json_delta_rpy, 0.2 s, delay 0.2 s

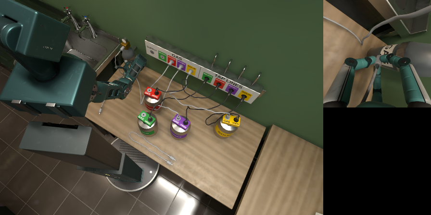R 567 13 150, 57 41 -72, 79 -50 35, 12, tips 0 -11 149, 14 8 150, -14 8 150. Base. Camera -230 -349 1293, 40 7 -91, 11 -99 -2

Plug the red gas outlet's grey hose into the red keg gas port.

{"arm": {"position": {"x": -14.6, "y": -20.3, "z": 26.0}, "rotation": {"roll": 0.2, "pitch": 1.4, "yaw": -9.4}, "grip": 0.14, "thumb": {"thumb_x": 0.0, "thumb_y": 0.5, "thumb_z": -1.0}, "index": {"index_x": -0.5, "index_y": 0.0, "index_z": 0.0}, "middle": {"middle_x": 0.5, "middle_y": -0.5, "middle_z": -1.0}}}
